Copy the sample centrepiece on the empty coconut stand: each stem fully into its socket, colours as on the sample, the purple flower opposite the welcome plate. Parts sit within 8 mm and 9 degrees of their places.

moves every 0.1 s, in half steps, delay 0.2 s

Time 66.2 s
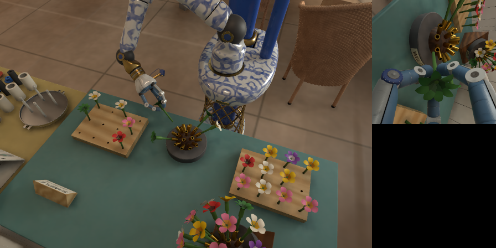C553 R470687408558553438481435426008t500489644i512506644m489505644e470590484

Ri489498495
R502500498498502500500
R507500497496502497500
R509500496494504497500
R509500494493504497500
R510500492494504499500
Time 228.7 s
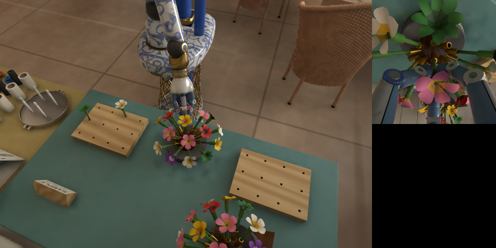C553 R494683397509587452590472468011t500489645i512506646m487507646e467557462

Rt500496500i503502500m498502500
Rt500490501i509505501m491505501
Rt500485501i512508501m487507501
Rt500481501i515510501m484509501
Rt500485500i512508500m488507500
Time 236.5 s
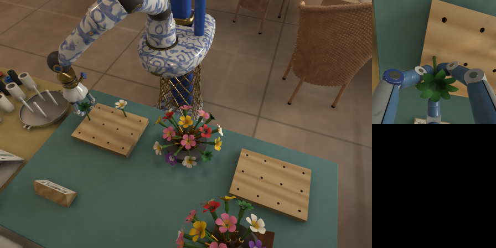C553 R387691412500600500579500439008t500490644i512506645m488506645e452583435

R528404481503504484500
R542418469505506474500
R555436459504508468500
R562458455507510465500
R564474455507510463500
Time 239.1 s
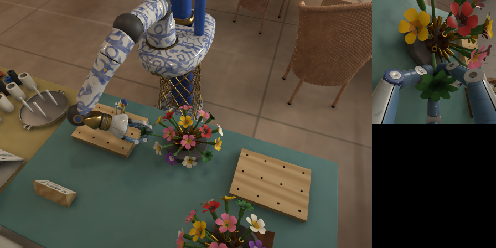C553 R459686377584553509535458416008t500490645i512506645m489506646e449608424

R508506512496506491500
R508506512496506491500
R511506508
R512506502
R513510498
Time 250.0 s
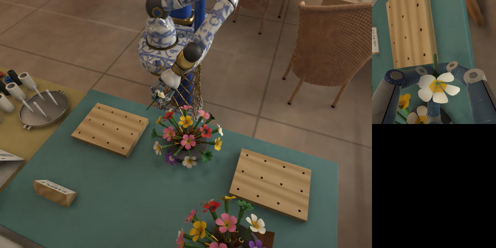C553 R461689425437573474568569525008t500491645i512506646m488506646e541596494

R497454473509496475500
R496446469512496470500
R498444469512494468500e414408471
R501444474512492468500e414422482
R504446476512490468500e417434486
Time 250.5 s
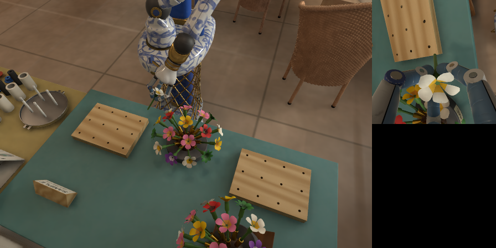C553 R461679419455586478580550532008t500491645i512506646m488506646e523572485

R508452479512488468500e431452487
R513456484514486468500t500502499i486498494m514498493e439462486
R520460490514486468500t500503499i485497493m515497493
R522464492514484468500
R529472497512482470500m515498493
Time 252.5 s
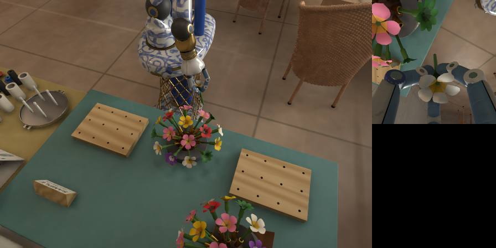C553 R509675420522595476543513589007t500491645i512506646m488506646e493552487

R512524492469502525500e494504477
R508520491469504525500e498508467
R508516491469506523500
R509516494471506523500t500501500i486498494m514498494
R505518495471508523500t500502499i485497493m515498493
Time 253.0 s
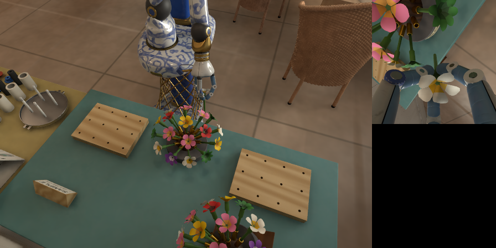C553 R513681417502587450537546581007t500491645i512506646m488506646e496555482

R501516494471510523500
R499516496473512525500t500502499
R496516497473512525500
R496514497474512521500t500501500
R494512497478512520500
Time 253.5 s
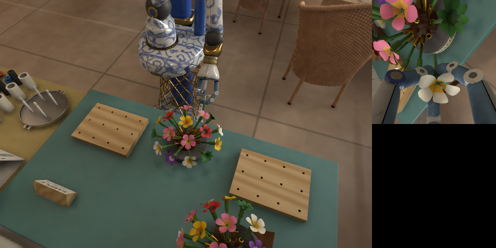C553 R512685414479569431529572563007t500491645i512506646m488506646e515566482

R494508499483510515500
R496504501488506510500t500499500i489499495m511499495
R498502502495504505500
hold
Ri488498495m512498495
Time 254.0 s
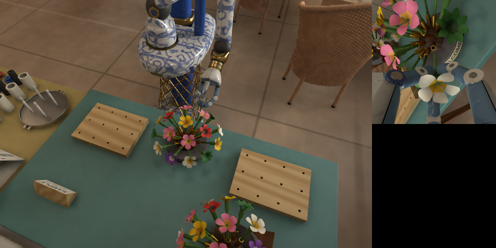C553 R511687414465553423523585548008t500490645i512506646m488506646e525575483

Rt500501500
hold
R495498495
R489496492
R488496490
R488496490
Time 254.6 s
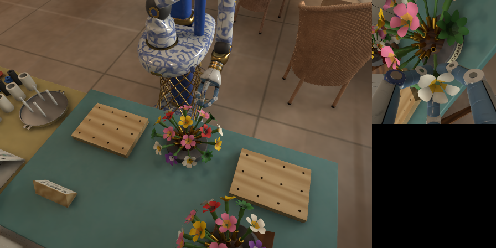C553 R510686413464553423523585548008t500490646i512506646m488506646e525574482

R490502488
R492506488
R496508487
R498510487500498498500
R498510487
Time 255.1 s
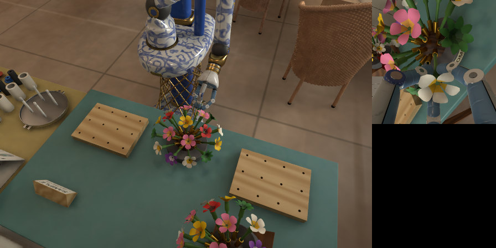C553 R508687410464553424523585548008t500490646i512506646m488506646e525575480

R496510487500500500500
R495510483
R492512480
R489512482i489498495
R491510484
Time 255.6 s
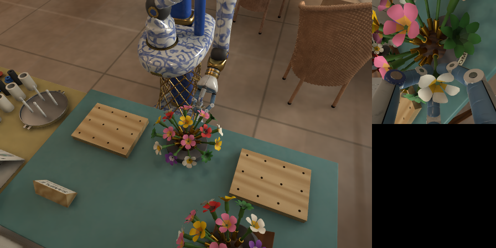C553 R506690405464554423523584548008t500490646i512506646m488506646e526578477

R496504491i488498495
Rm512499495
Rt500502499i487498495m513498494
Rt500503499i486498494m514498494
R498502498i489497495m511497495
R500508502t500501500i496499499m504499499e509510504
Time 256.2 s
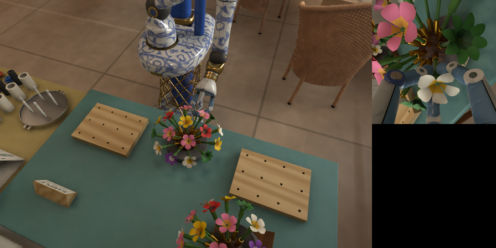C553 R505692404464554423523584549007t500491645i512506645m489505646e526579475

R501514506t500499500i501500500m499500500e513514505
R499512504t500498500i501501500m499501500e510512502
Rt500497500i501502500m499502500
Rt500498500i502502500m499503500
Rt500494500i505503500m495504500
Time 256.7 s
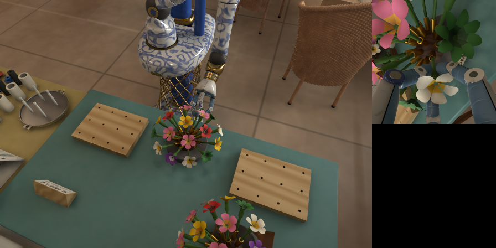C553 R505694404464553423523585548012t500488646i513506646m486505646e528581476

Rt500486500i510507501m490507501
Rt500480500i514509501m486509501
Rt500481500i516510501m485510501
Ri511507500m490506500
Rt500495500i505503500
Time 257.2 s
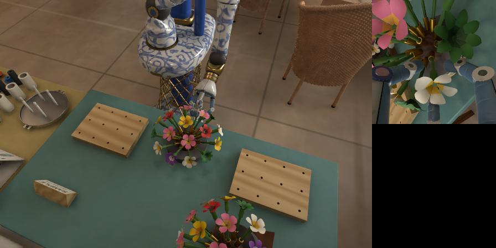C553 R505694405464554423523584548046t500468646i527515647m474515647e528582476

Rm498501500
hold
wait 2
R506492513t500498500i502501500m498501500
R513480529
R521464549
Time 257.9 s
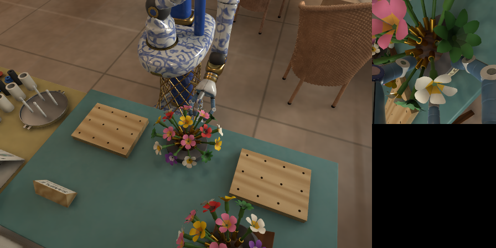C553 R506693406464554423523584548058t500462646i532518647m468518647e528581477

R528450564i501501500m499501500
R530436567
R527424562
R522420553
R518422542
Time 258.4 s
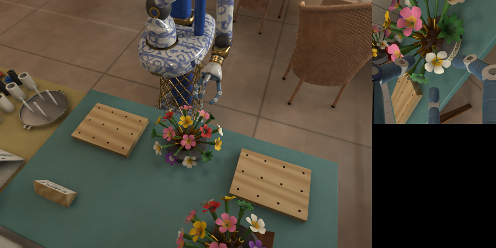C553 R513679421465554423523584548062t500461646i534519647m466519647e519567488

R513440529
R507462518
R505480507
hold
hold
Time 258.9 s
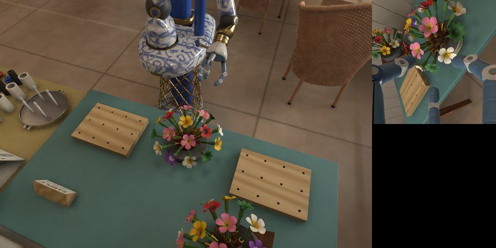C553 R516665428465554423523584548062t500461646i534520647m466519647e507558494

hold
hold
hold
hold
hold
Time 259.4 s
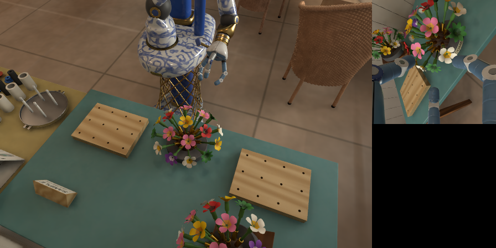C553 R516665428465553423523585548062t500461646i534520647m466519647e507558494

hold
hold
hold
hold
hold
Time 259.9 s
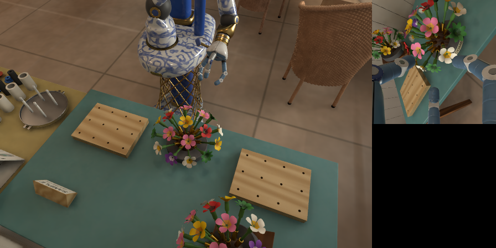C553 R516665428465553423523585548062t500461646i534520647m466519647e507558494

done
